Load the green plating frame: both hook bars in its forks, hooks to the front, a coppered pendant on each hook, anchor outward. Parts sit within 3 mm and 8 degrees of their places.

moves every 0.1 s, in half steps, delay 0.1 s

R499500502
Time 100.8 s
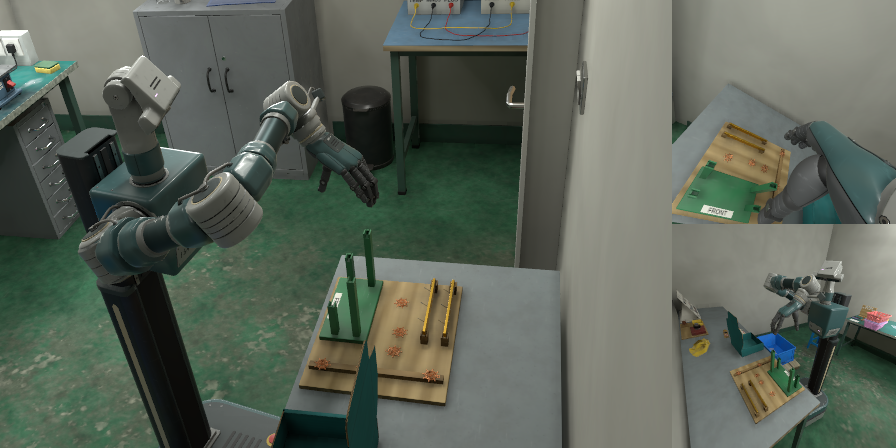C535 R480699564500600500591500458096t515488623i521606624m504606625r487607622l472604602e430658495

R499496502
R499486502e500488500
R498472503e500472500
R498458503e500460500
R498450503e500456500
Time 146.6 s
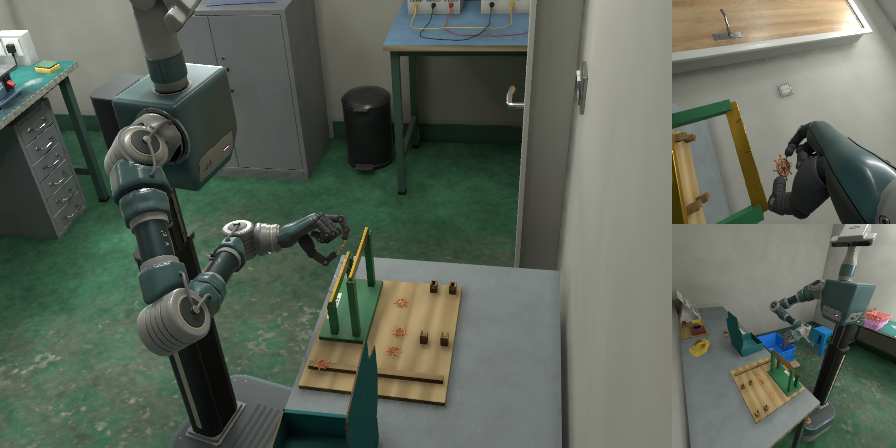C535 R474730555582544463558434548019t517522607i517569608m506545563r490543556l478542551e400705483

R498542489482492490500
R505524493491496496500
R506510499
hold
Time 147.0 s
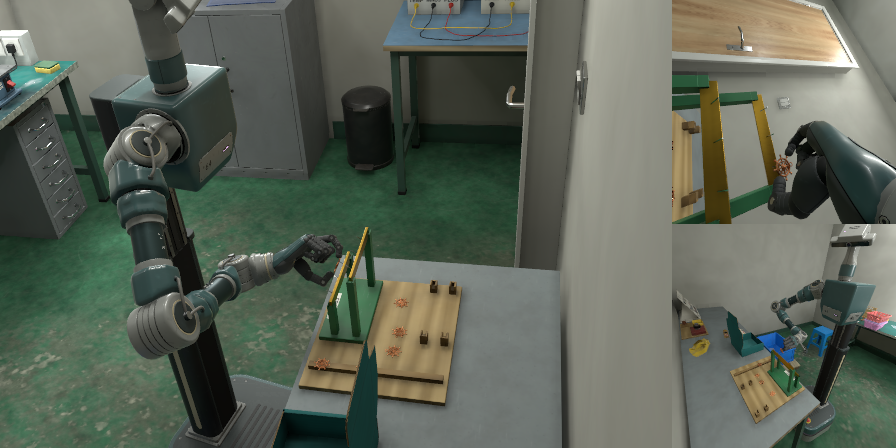C535 R472739553588531464548436560019t517522607i517569608m506545563r490543556l478542551e397706482

R501500503500500500500
hold
hold
Rt499504498i501494498
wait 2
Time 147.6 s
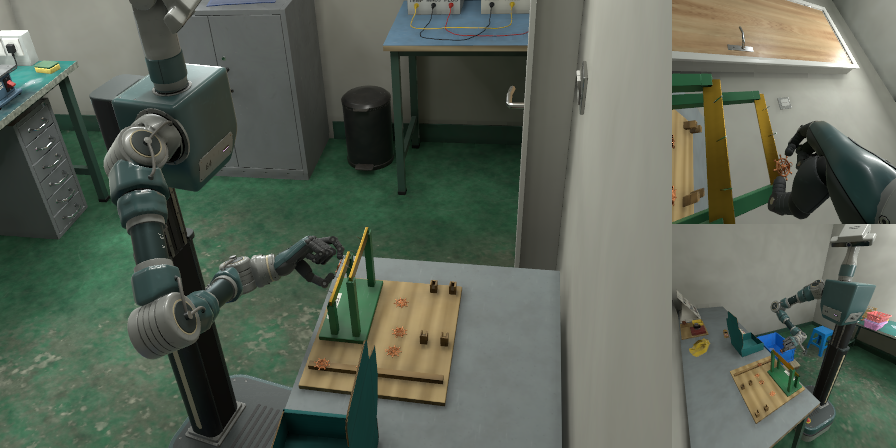C535 R472740553588531464547436560019t517522607i517569608m506545563r490543556l478542551e397706482

R502500504501496503500
R505504503502494504500
R507506500502494504500
R508506498
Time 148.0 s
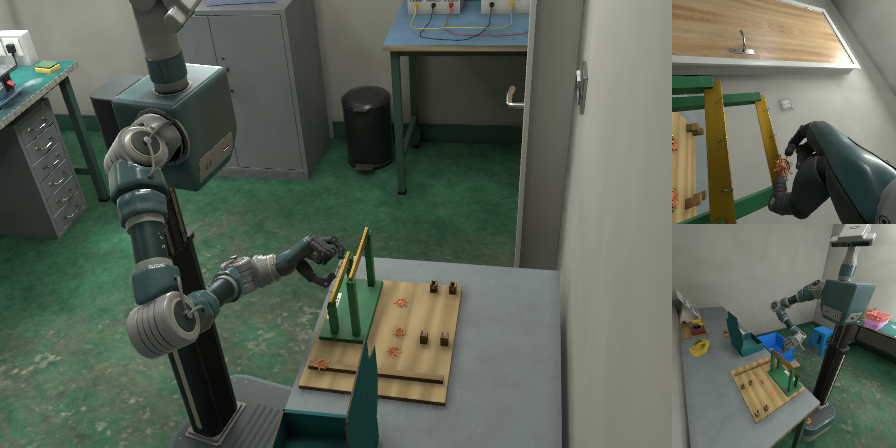C535 R473740553588533466547436561019t517522607i517569608m506545563r490543556l478542551e397705481

R510506500
R512508501
R512508501
R510508500
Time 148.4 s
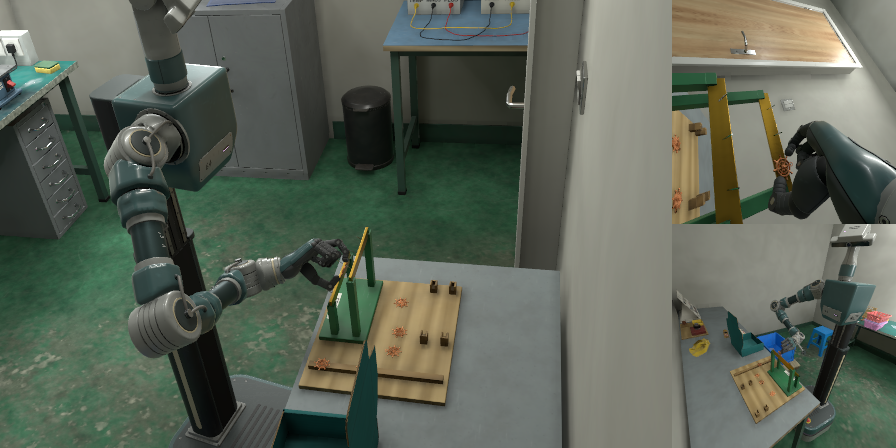C535 R475742552588533467547436561019t517522607i517569608m506545563r490543556l478542551e397704481

hold
R502502501
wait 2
R501500503t500503498i501495498
R501502503t500501499i500498499
Rt500499500i500501500
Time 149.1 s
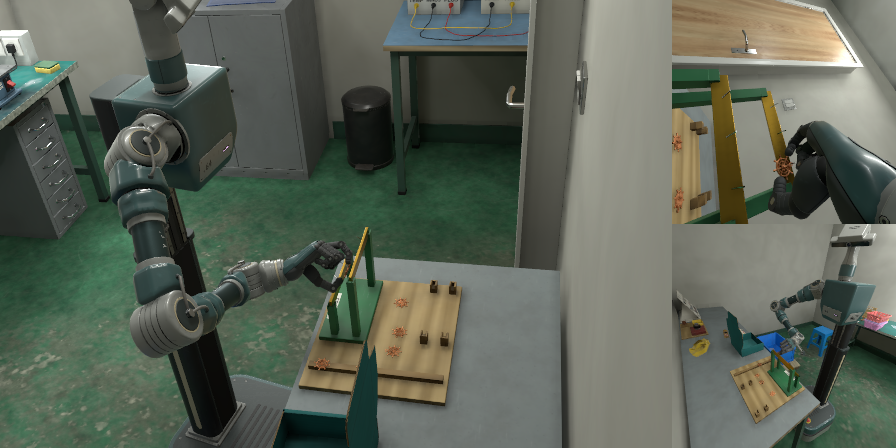C535 R476743552588533467547436561019t517522607i517569608m506545563r490543556l478542551e398705482

Rt500498500
Rt500497500i500502500
Rt499494500i499507499m500499504r500498504l501498502
R495496504t499496500i499507499m500498507r500499503l500499503
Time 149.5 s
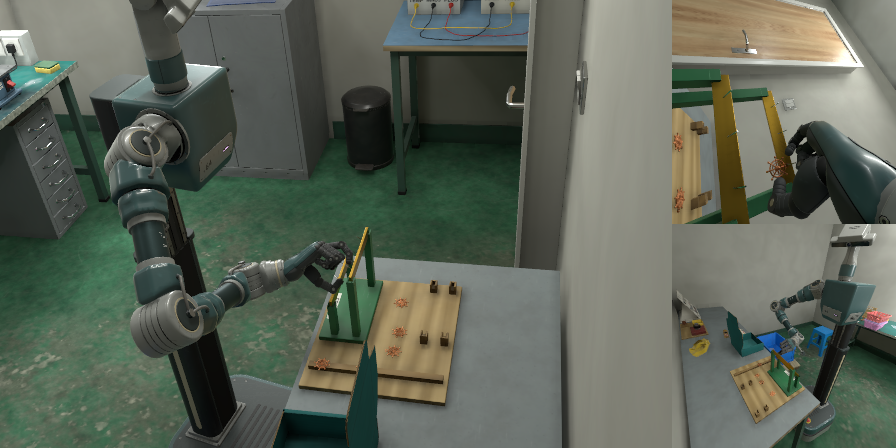C535 R477743552588533467547436561022t517521607i517570608m506545563r490543556l478542551e398705482

R489492505m500498507r500498507l501498505
R481486506m500500506r500499505l500499504
R475478507501500503500m500501504r500500504
R482468498502500511500m500501503r500500502l500500502e486470481
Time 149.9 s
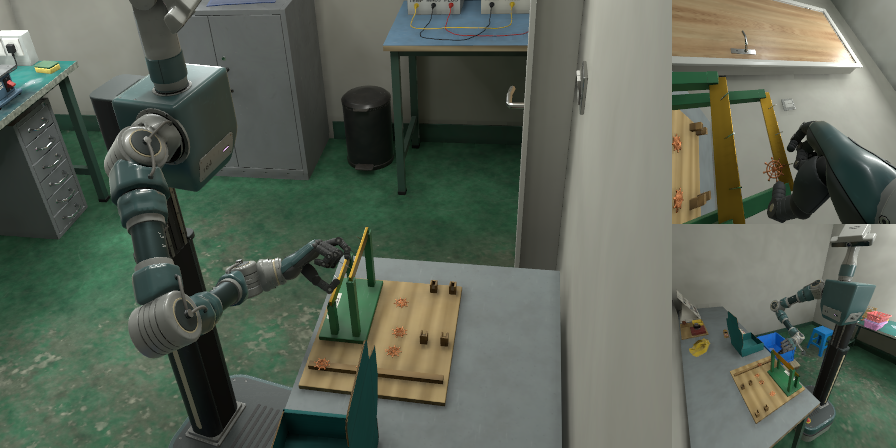C535 R475742552588533467547436561028t516517607i516577607m506543571r490541562l478540556e397705481

R496462485503500524500r500500502
R519456465507498539500m500500501l501500502
R535452453511496551500r500500502
R542450449511496554500e490384459
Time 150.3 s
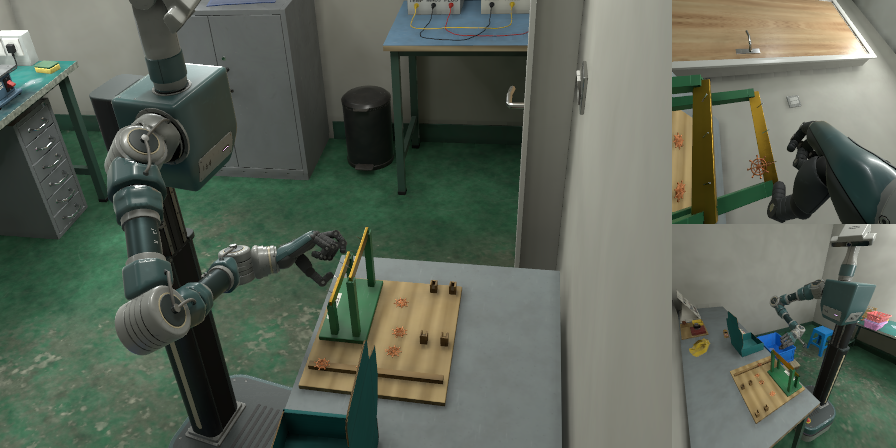C535 R474735549582548469556443560028t516517607i516577607m506544574r490541565l478539558e394695476

R539454454512496552500e500384471
R540458457511498551500
R537462457512498550500
R537462457511498547500
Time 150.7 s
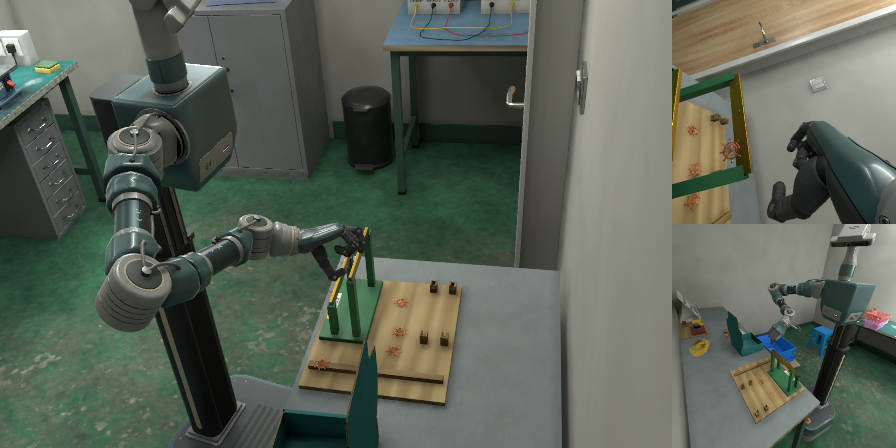C535 R482727539560576475572462558028t516517607i516577607m506543574r490541566l479539559e394672470

R537464457513498545500
R538466463513500545500e540372520
R540470467511508544500e555368533
R545478473510522538500e561410535
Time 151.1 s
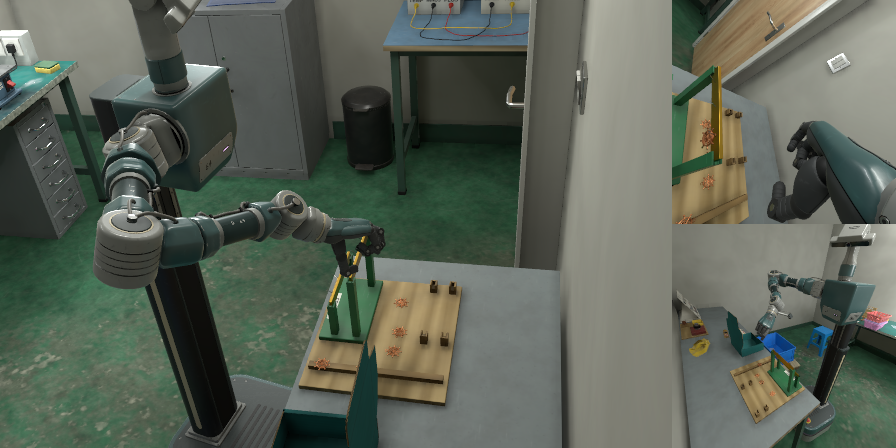C535 R488721530533593483580482558028t516517607i516577607m506543574r490541566l479539559e399650470

R545494485506536533500e564466527
R540512498501550527500e574500527
R539522507494558523500e587504536
R540526513489560519500e598498551
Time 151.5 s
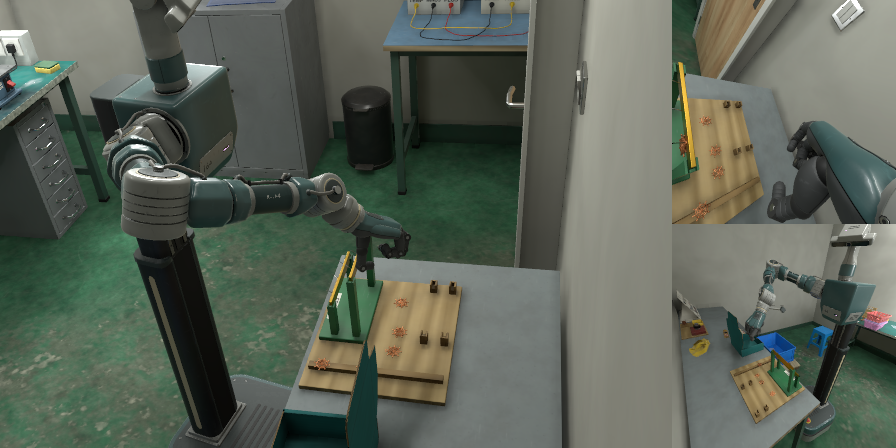C535 R496720526506598483593501538028t516517607i516577607m506543574r490541566l479539559e412638477

R540528516486560520500e602500560
R537530516485560519500e599504568
R532536517483558517500e596510576
R524546519483558515500e589522576
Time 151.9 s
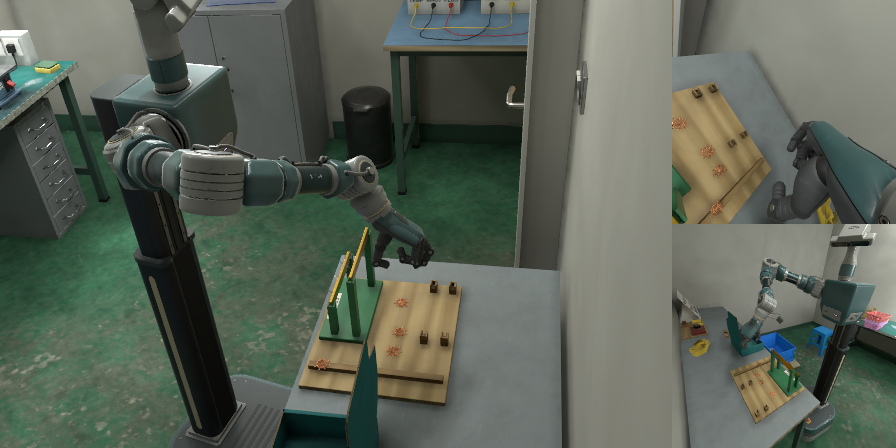C535 R504726528483596477599516496028t516517607i516577607m506543574r490541566l479539559e433639489

R514558522484558509500e579538572
R501576527483560500500e565572557
R490588529483560493500e553604546
R483596532484560491500
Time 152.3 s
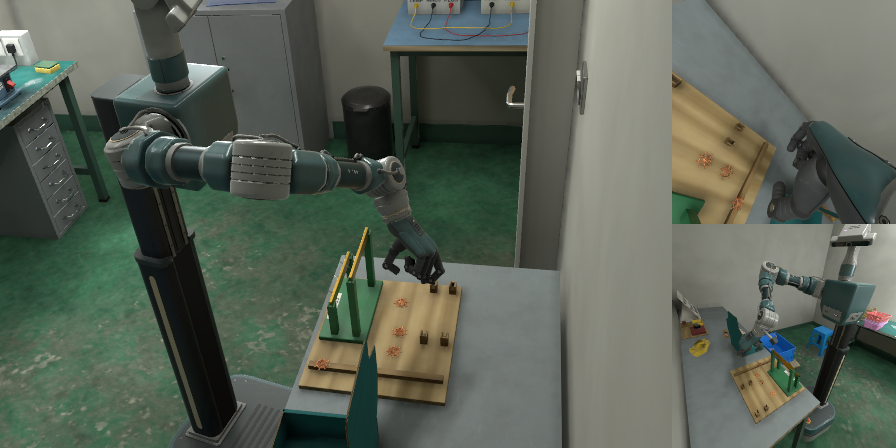C535 R507737532467592477587520454028t516517607i516577607m506543574r490541566l479539559e449646503

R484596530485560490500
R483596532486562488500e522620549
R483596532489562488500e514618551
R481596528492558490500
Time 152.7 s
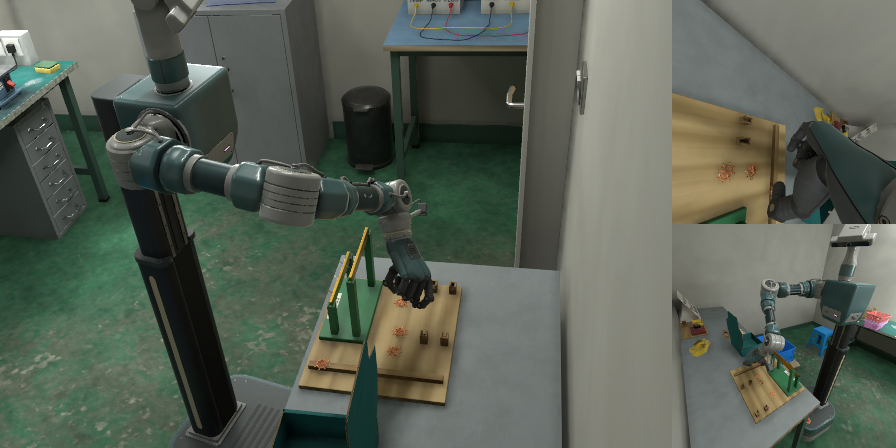C535 R504757539464592482560508421028t516517607i516577607m506543574r490541566l479539559e456668513

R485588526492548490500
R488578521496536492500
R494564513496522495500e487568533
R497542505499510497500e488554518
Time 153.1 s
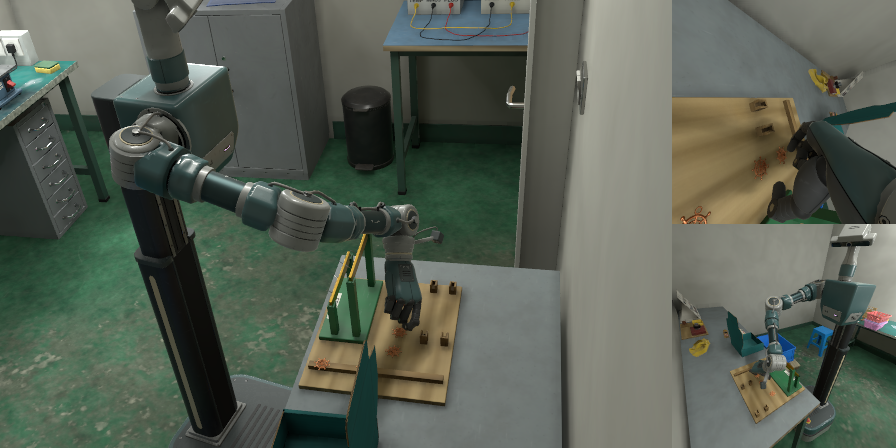C535 R500775544465593491529501404028t516517607i516577607m506543574r490541566l479539559e457687524

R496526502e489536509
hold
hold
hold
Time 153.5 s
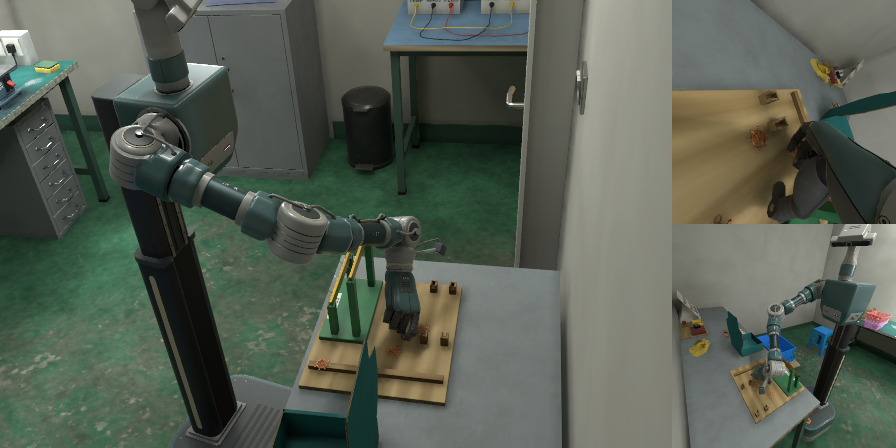C535 R500782544466594492525501403028t516517607i516577607m506543574r490541566l479539559e455694526

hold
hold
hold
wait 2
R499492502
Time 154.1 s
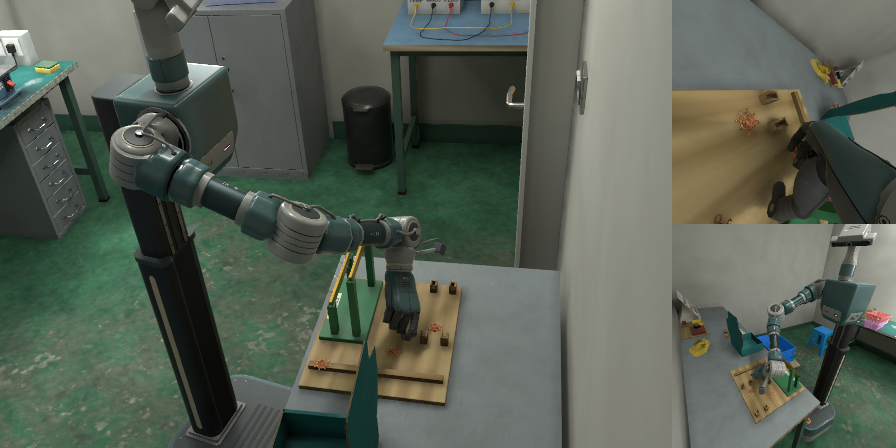C535 R500781544466594492525501403028t516517607i516577607m506543574r490541566l479539559e455694526

R502482501500496500500
R510460500501488498500
R520442499502476497500
R534434499506460495500
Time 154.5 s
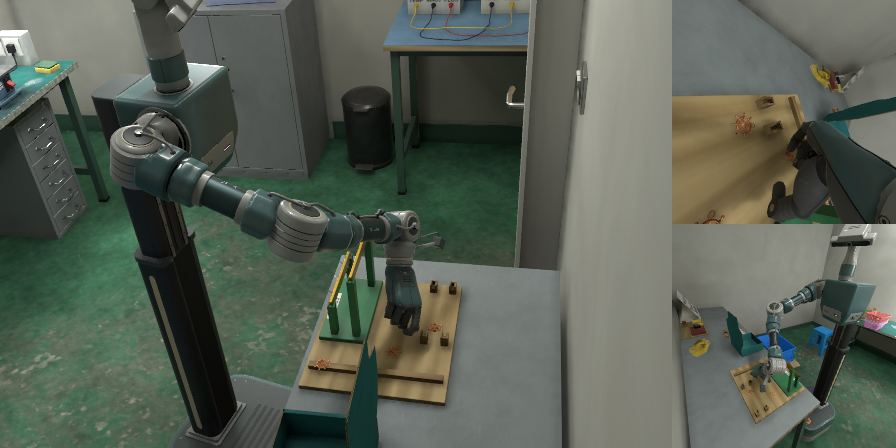C535 R502776544467594491530501405028t516517607i516577607m506543574r490541566l479539559e455692524

R545444502508448496500
R549472502509442494500e501460474
R553502505508442491500
R550530508508444488500
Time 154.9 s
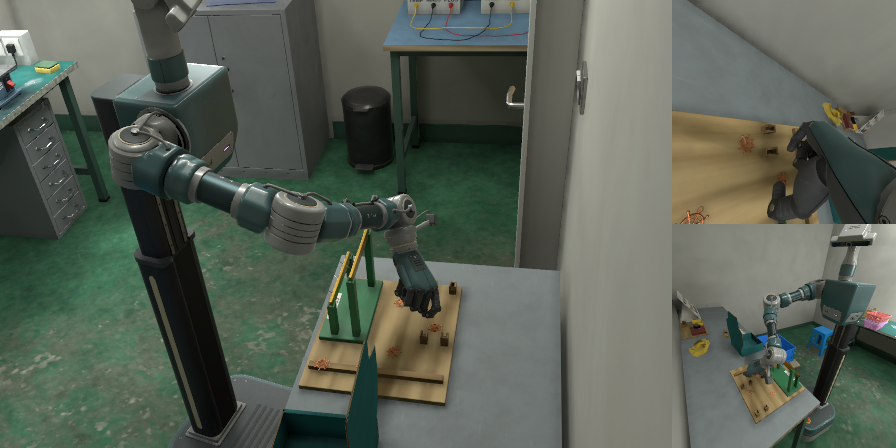C535 R511768544475596485562504422028t516517607i516577607m506543574r490541566l479539559e455682517

R545546509507450486500
R532556507506462487500
R521552505505476489500
R509542504
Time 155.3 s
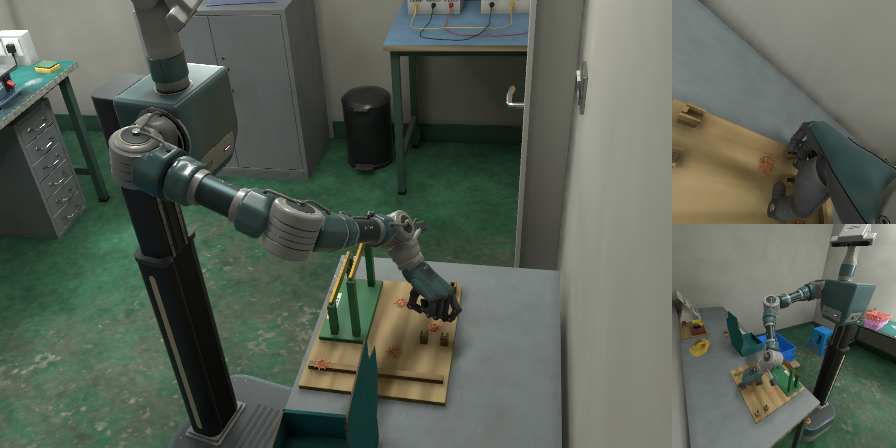C535 R520777545488598484584502445028t516517607i516577607m506543574r490541566l479539559e454685516

R503526502
R499512502501500498500
hold
hold
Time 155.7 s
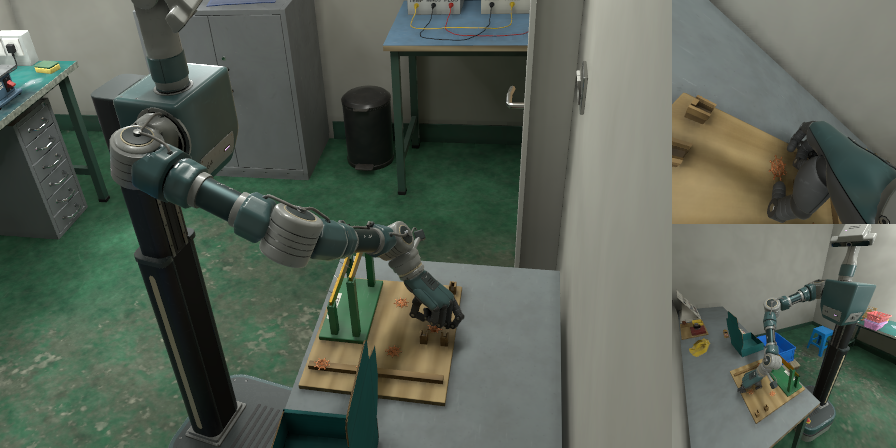C535 R521782545490598485585501448028t516517607i516577607m506543574r490541566l479539559e453689517

R498500503
R498502503t501504499i500497500
R498510503t501506499i500495500
R498518503
R498516503i501495500
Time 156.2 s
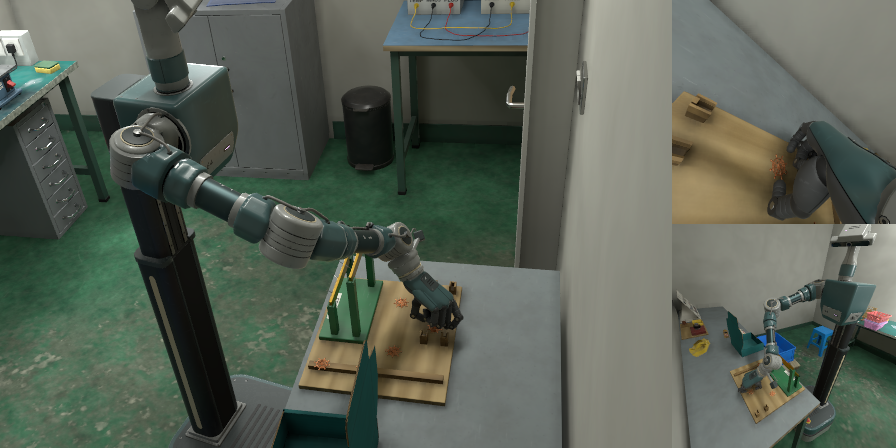C535 R521783545491598485585500448024t516520606i516574607m506543574r490541566l479539559e453689517

R499508502i500496500
Rt500501500i500497500
R498502503t500502500
Rt500501500i500498500
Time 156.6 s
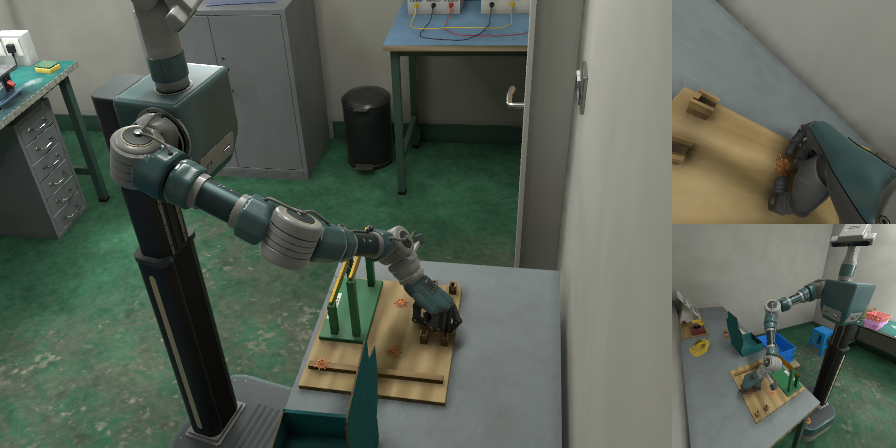C535 R521785545491598485585500448019t517523606i517570607m506543574r490541566l479539559e452691518

Rt501509498i502490497m500500498r500500498l500500499
Rt502516494i503483493m500500497r500500497l500500497
Rt502518493i504481492m500500497
R498498503i503482492m500500497r500500497l501501497
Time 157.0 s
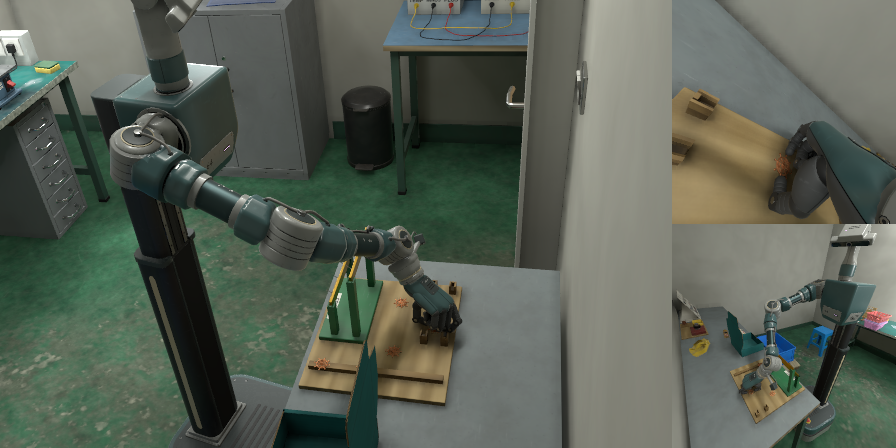C535 R521785545491598485585500448018t517523607i517570607m506544572r490541564l479540557e452691518

R497490505t501517494i502483493m500500497r500500497
R497468508499494502500t501516494i501484493m500500497l501501498
R497444508497486501500t501514495i502486494m500500497r500500497l500500498
R495418514496470499500t501513495i502487494m500500497l500500498
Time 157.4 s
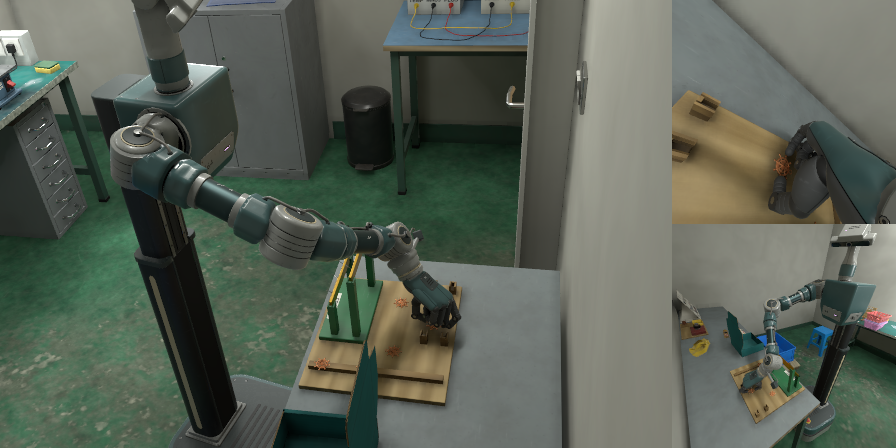C535 R521781546491598485586500450018t517523607i517570608m506544568r490541561l479541554e452689516

R494402523494456501500t501512495i502488495m500500497r500501497l500500498e498424457
R492390529492446502500t501511496i502489496m500500497r500501497l500501498e490422452
R489386534492440502500t501510496i502490496m500501498e481434450
R486388534491436499500m500501498r500501498l500501499e477434452
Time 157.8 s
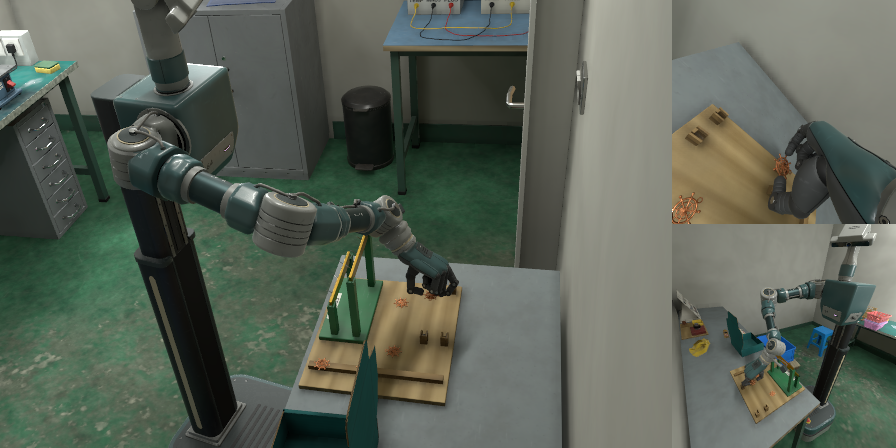C535 R520761550497598478598499479018t517523607i517570608m506544564r490541557l479541552e452676508

R483390535491436496500t500509496e476422457
R468406539492436494500t500509497i501491496r499501499e476428464
R453424548492438490500e471440465
R431446554492438487500
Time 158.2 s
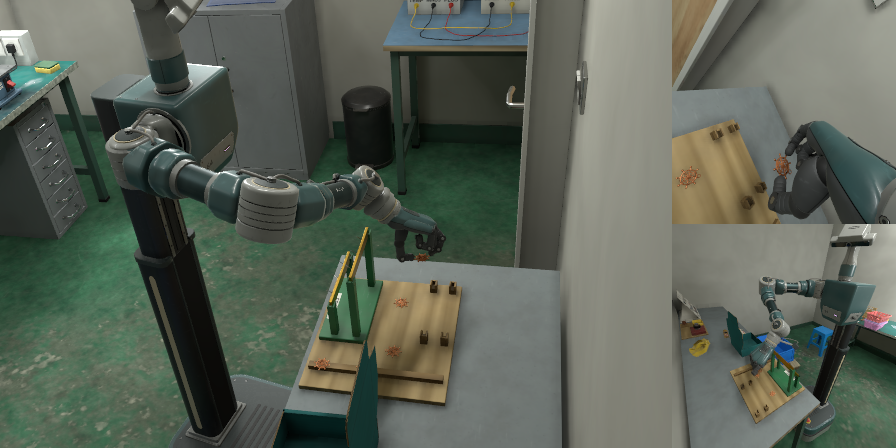C535 R515740557511596474597496525019t517523607i517570608m506545563r490542556l478542551e447662499

R415462560491438484500
R408466563491440484500
R408472563489440485500e480480484
R410476560484442484500e488474492
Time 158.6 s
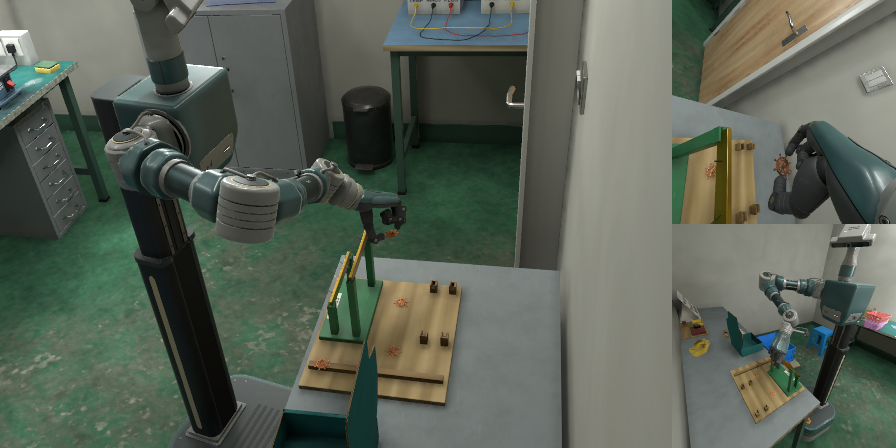C535 R499731568533592477577488563019t517523607i517570608m506545563r490542556l478542551e440656492

R413482552479444481500
R419494536475452476500
R429506514472460466500
R442522492471470458500
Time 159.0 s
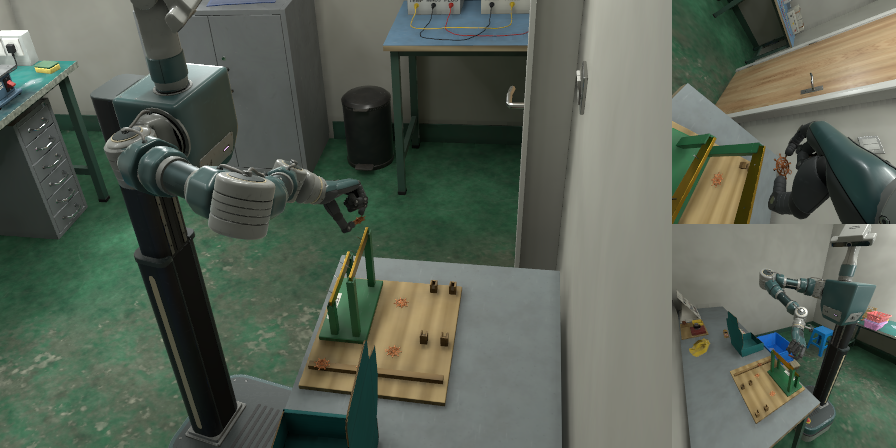C535 R483728577555581480546490588019t517523607i517570608m506545563r490542556l478542551e439653491

R454534475471476451500
R463542465473484447500e435618457
R471542461473488447500e402634452
R482540463476492457500e402610462
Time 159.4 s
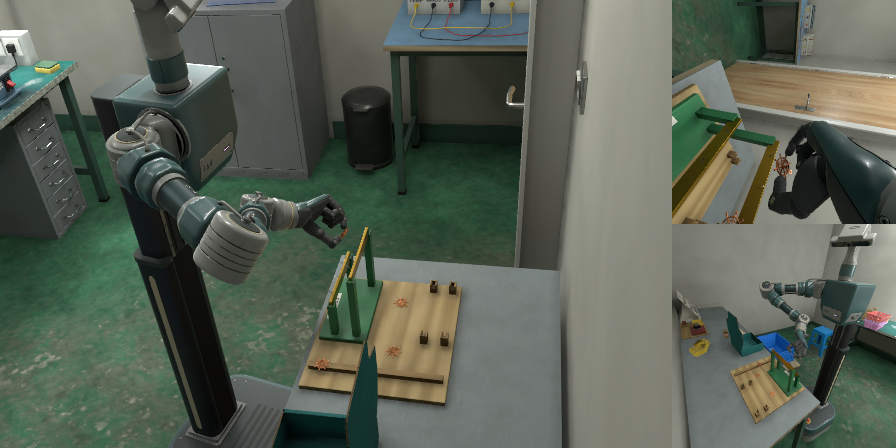C535 R475734571581553477530495595019t517523607i517570608m506545563r490542556l478542551e432669485

R495534472483494469500e424570477
R506522487490496483500e450540488
R509514497e473520493
hold
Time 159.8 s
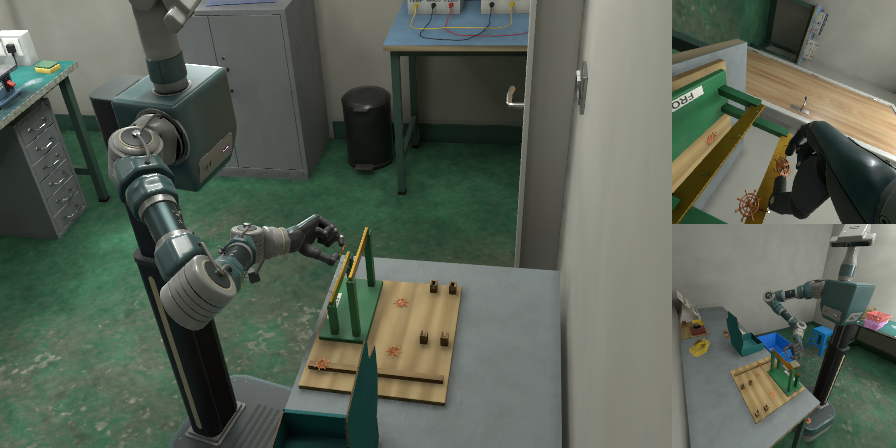C535 R475739566591534476526500597019t517523607i517570608m506545563r490542556l478542551e416686480

R502502501
hold
hold
hold
hold
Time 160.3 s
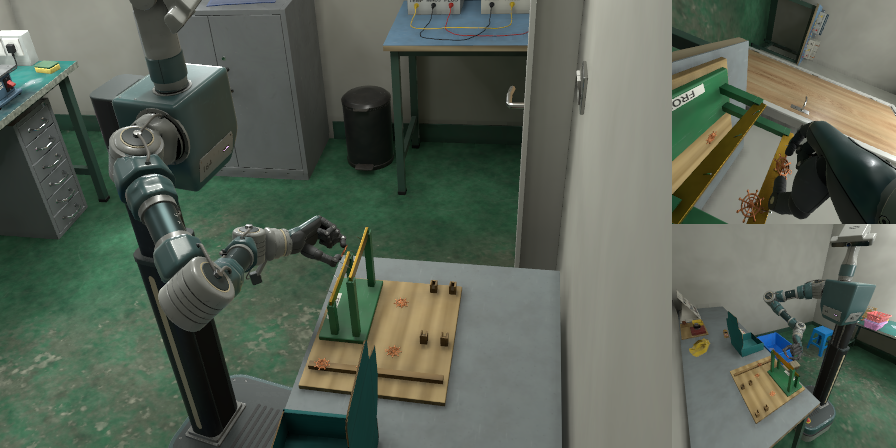C535 R475739565591534476526500597019t517523607i517570608m506545563r490542556l478542551e415687479

hold
R501502503
R503504502e487510498
R506506502e482514498
R507506500e482514498
R509508501
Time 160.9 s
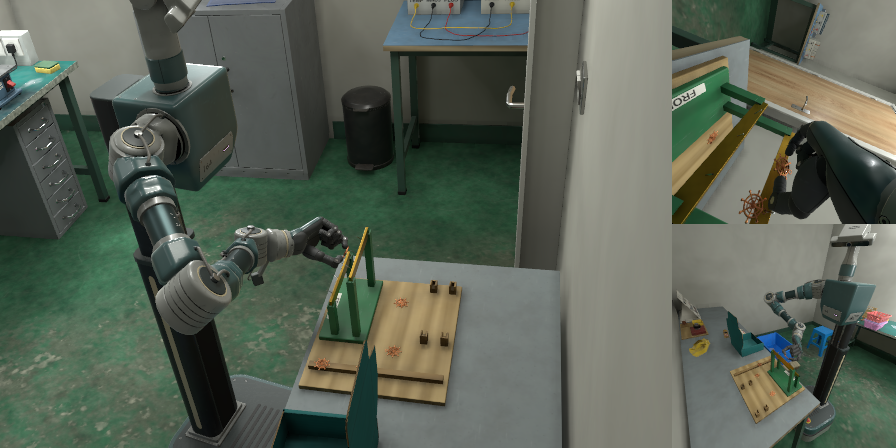C535 R476740565591535476526500597019t517523607i517570608m506545563r490542556l478542551e414689479

R512508501
R514510500
R516512499
R510508500
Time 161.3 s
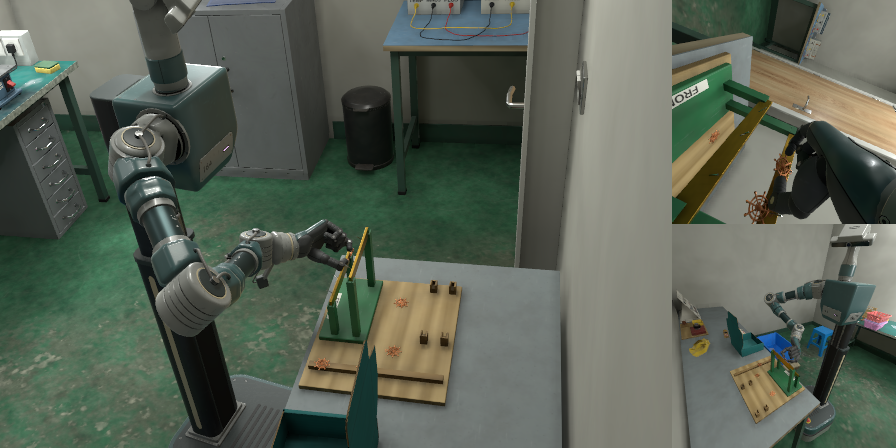C535 R479742565591535476526500597019t517523607i517570608m506545563r490542556l478542551e413690480

hold
hold
R501500503t500506498i501493498
R502502501t500502499i500498499
Rt500499500i500501500
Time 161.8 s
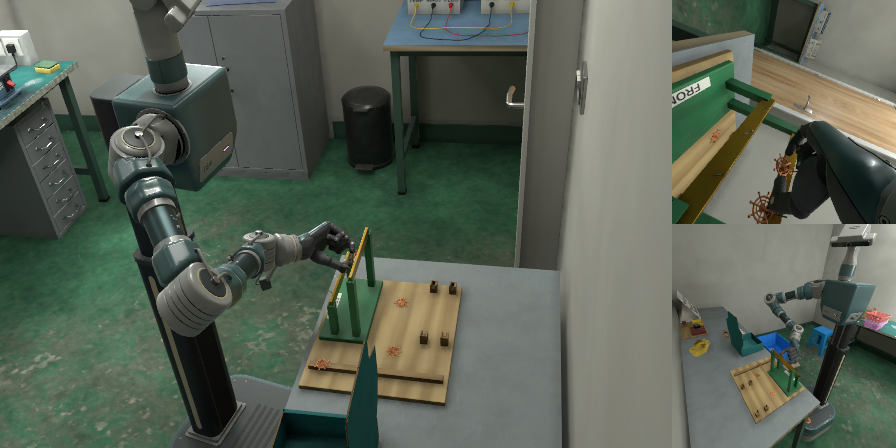C535 R480743564591534476526500597019t517523607i517570608m506545563r490542556l478542551e414690480

Rt500498500
Rt500497500i500502500
R498500503t499495500i499506500m500499504r500498502l500499501
R495498504t499495500i499506500m500499506r500498506l500500503
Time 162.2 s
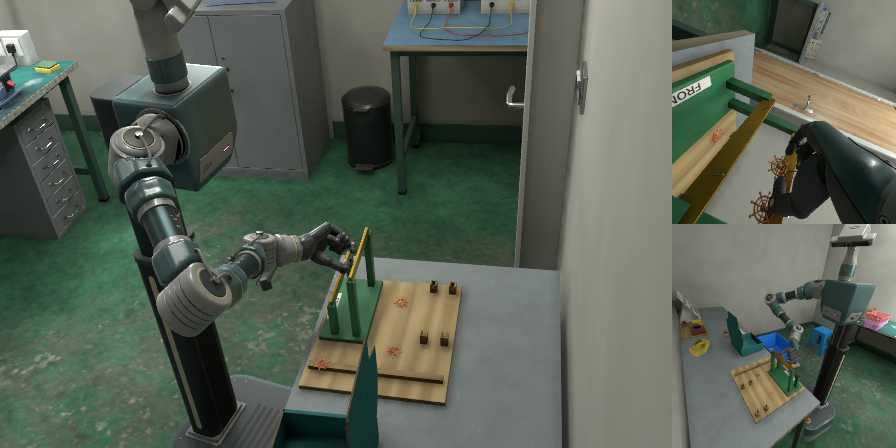C535 R480743564591534476526500597022t517521607i517571608m506545563r490542556l478542551e413690480

R489494505m500500507r500500505l500499504
R480484508t500499500m500500506r500500503l501497504
R473478511502500501500m500500505r500500502l501498505
R476472510506504509500m500500504r500500502
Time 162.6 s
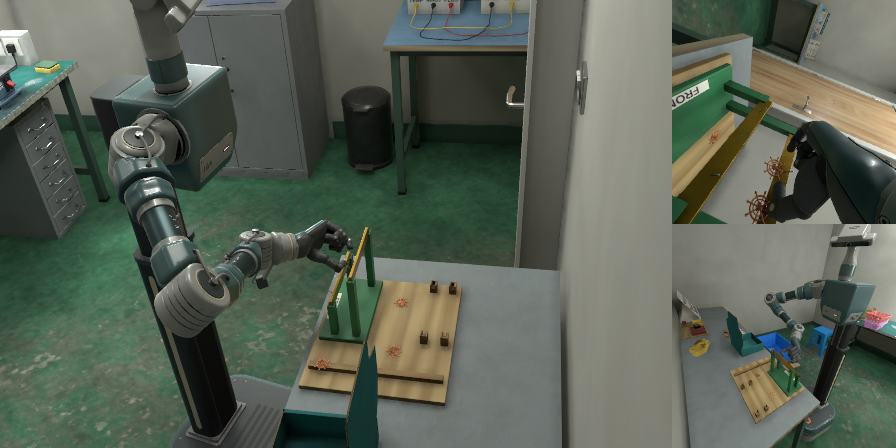C535 R478741565591535476526500597028t516517607i516577608m506544571r490541561l478539556e413690479

R483470510514508519500r500500502e507474493
R493466510522512532500r500500502l500500501
R504468508528514541500r500500502l500500501
R510466507532518549500
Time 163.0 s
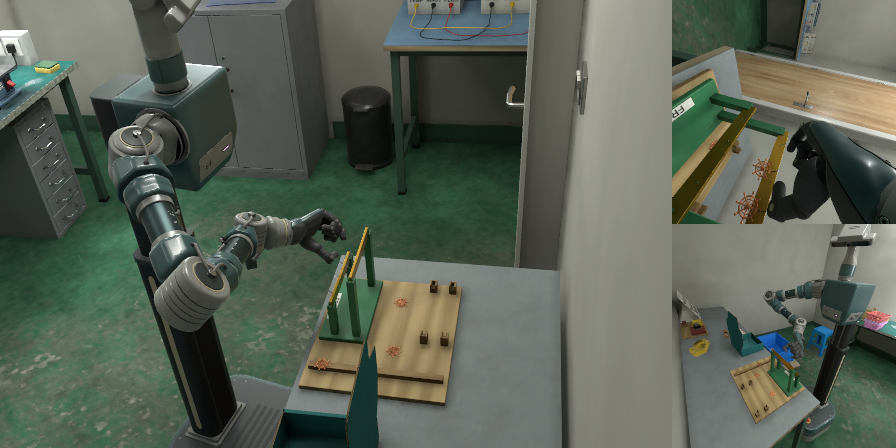C535 R475736566582552476532494595028t516517607i516577608m506544574r490541564l478539559e414686478

R513466506532520552500e532428500
R514468507531522550500r500499501e533424501
R517472504529526549500e528426502
R519476494527532545500
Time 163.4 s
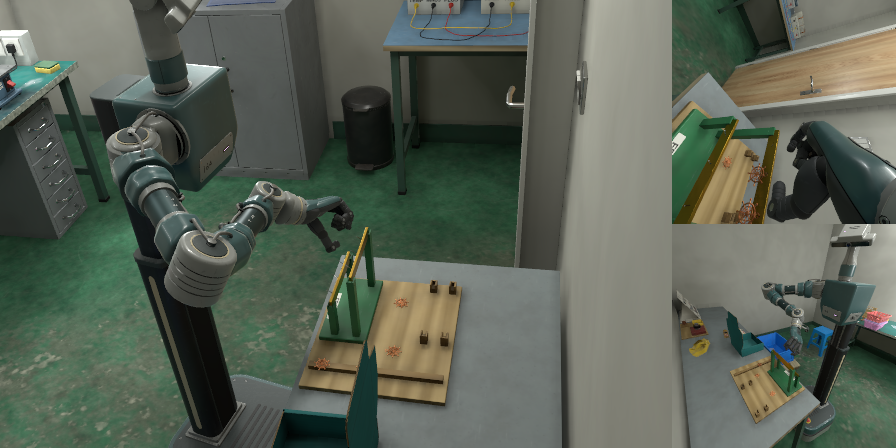C535 R477731567556581480548488587028t516517607i516577608m506544574r490540566l478539560e420673478

R523482484525538541500
R530490474521544536500
R534496465518552530500
R537502457515556525500
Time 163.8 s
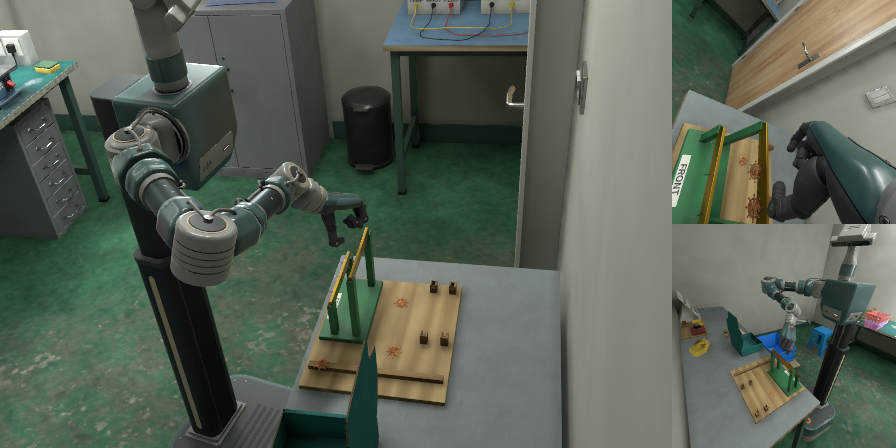C535 R481728563525595484573492568028t516517607i516577608m506544574r490540566l478539560e423663479

R539506454511558522500
R541508451505560521500e521494512
R541510451501560520500e525490513
R541510448499560519500e527490517
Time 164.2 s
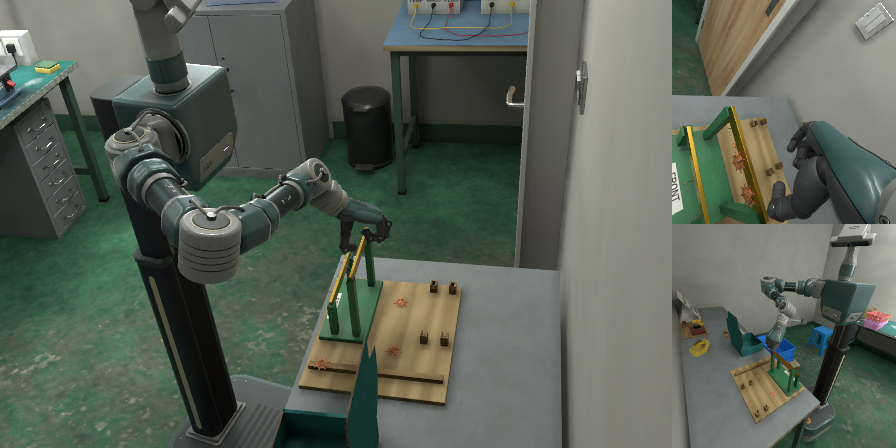C535 R488730553503599485595502532028t516517607i516577608m506544574r490540566l478539560e425663480

R541510448496560519500
R536514452495560518500
R531522458494560515500
R523532467492562509500
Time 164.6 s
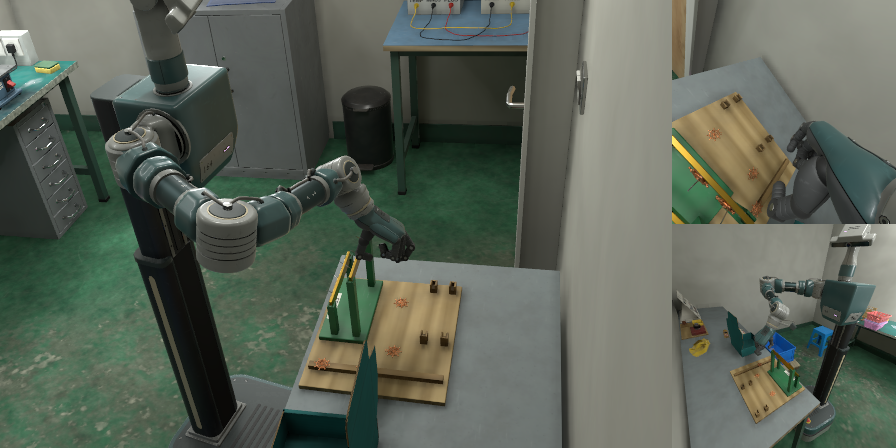C535 R496733543483598486598515490028t516517607i516577608m506544574r490540566l478539560e432662484

R513540475489562505500
R505546482487562501500e538530536
R501552484488562499500e534534535
R499556487488562496500e531538536
